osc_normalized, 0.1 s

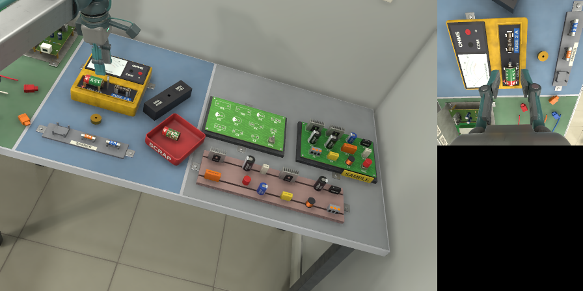R 891 -240 124, 0 -16 -99, -100 -1 0, 37. Camera 56 -510 895, 66 -7 -75, 16 -96 23

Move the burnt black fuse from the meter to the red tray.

[-0.002, -0.089, -0.054, -0.125, 0.004, 0.013, 0.52]
